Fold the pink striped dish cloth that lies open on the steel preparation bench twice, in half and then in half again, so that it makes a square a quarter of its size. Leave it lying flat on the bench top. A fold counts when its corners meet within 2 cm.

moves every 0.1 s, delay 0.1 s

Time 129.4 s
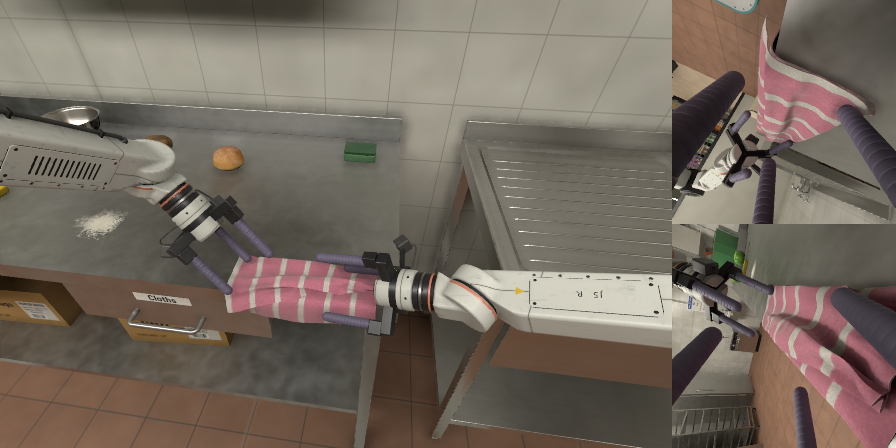C541 R496624356412528538547537580115e628566285 L458624362561575477473547584099e390523300

R499503487 L498503486
R498503483 L498503482
R497503481 L498502481
R497503481 L498503482
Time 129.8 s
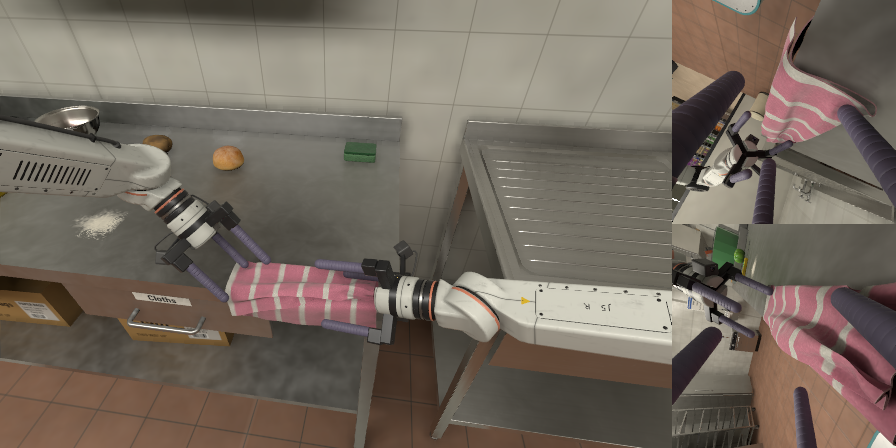C541 R495624350412529538547537580115e632575281 L457624357561576477473547584100e387521295

R497503481 L497503482
R497503481 L497503481
R497503481 L498503481
R497503483 L498503483
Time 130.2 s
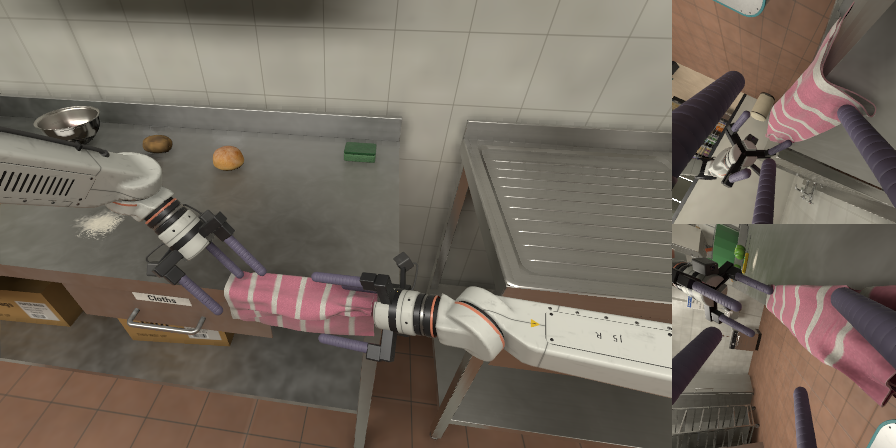C541 R494624343412529538547537580115e636587275 L456624350561576477473547584099e384520290

R497503485 L498503486
L499503490
R499503496
hold
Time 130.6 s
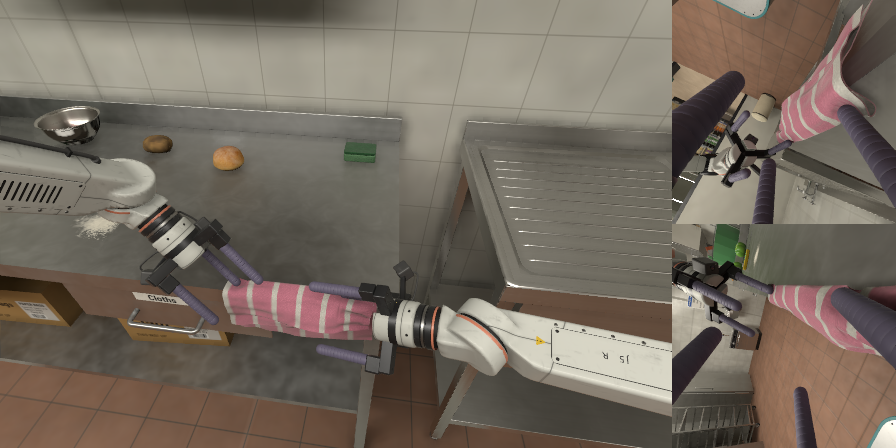C541 R494624340412528538547537580115e636591273 L456624347561576477473547584099e383519288

hold
hold
hold
hold
